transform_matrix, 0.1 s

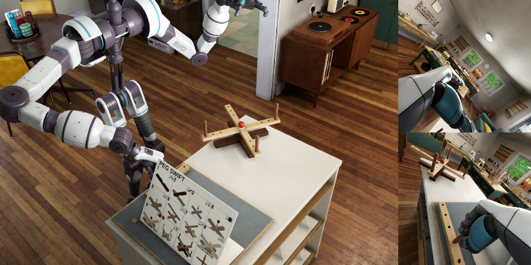R 618 -335 117, 1 -1 -100, 73 69 0, 8, tips 22 42 153, 34 69 155, 9 70 154. L 519 488 562, 68 -72 -12, -73 -68 -2, 119, tips 21 14 152, 30 -130 154, 6 -130 154. Base. Camera 1613 -1043 1329, -54 55 -64, 74 67 -6
right matrix: -0.687 0.726 0.012 0.618 0.726 0.688 -0.013 -0.335 -0.018 0.000 -1.000 0.117; gripper: 0.008; thumb: 0.022 0.042 0.153; index: 0.034 0.069 0.155; middle: 0.009 0.070 0.154
left matrix: 0.065 -0.730 0.681 0.519 -0.105 -0.683 -0.723 0.488 0.992 -0.025 -0.121 0.562; gripper: 0.119; thumb: 0.021 0.014 0.152; index: 0.030 -0.130 0.154; middle: 0.006 -0.130 0.154
base: 0.000 0.000 0.000

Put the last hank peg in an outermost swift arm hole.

right matrix: -0.693 0.720 0.048 0.619 0.720 0.694 -0.019 -0.333 -0.047 0.021 -0.999 0.149; gripper: 0.000; thumb: 0.023 0.052 0.150; index: 0.033 0.064 0.153; middle: 0.009 0.066 0.153
left matrix: 0.065 -0.730 0.681 0.518 -0.105 -0.683 -0.722 0.488 0.992 -0.025 -0.121 0.562
